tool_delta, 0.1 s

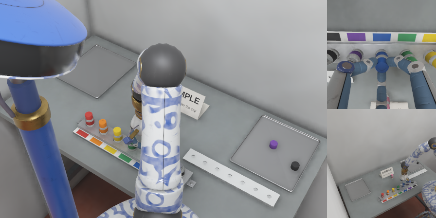R -57 1061 856, 0 100 0, -44 0 90, 18, tips 0 -16 145, 15 9 145, -14 9 145. Base. Camera 1134, 0 72 69, 100 0 0

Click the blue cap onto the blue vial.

R499500505500500500488t500500500i500500500m500500500 B500500500
